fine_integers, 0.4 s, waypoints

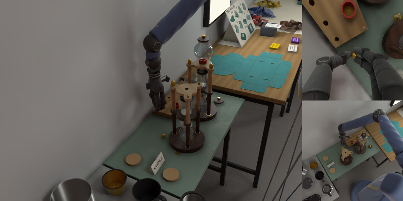R 811 -79 52, -4 3 -100, -83 56 5, 5, tips 0 -15 176, 15 12 178, -15 14 178. Base. Camera 163 998 946, 44 -70 -56, -87 -50 -7
81148,-7923,5213,14589,-27569,-740,535,0,-1495,17640,1517,1197,17782,-1517,1383,17779,0,0,0

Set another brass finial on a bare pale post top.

79251,-7667,14872,12875,-28405,-795,0,0,-793,17340,1517,599,17615,-1517,784,17579,-3,1,-2
